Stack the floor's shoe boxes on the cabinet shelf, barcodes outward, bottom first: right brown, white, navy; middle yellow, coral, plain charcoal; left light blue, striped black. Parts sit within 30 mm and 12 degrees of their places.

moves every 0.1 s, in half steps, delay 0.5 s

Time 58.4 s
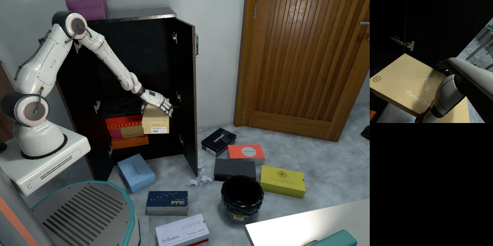C534 R444683561493598520600506508136t521480672i530655672m506653676r482653672l461653642e382537487

hold
R503492520499496496500
R506490543498492491500
R504492564498494491500r501490503l498501499
R500494577500496494500
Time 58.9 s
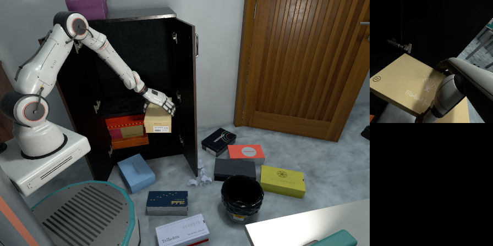C534 R447682561493598521600506507136t521480672i530655672m506653676r483653672l460653642e384538486

R498494585
R495496586r501492502
R495498586
R493498588
R495496588
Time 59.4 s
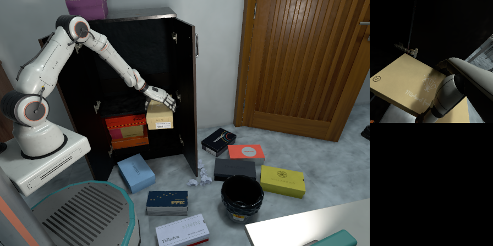C534 R448682572497598519599501511136t521480672i530655672m506653676r483653672l460653642e383541490

R493496586
R494496582
R496496576
R498498562
R499500546
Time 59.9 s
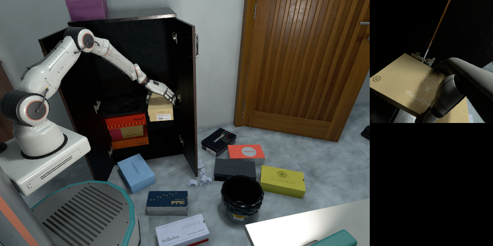C534 R446682596497598518599501511136t521480672i530655672m506653676r483653672l460653642e381554500

R500506529m500485502l499502499
R500510513
R501514504
R501514502t496515503i501489504m500489502r500493502
R501508498500500500500t499505501i500496501m500496501r500498501
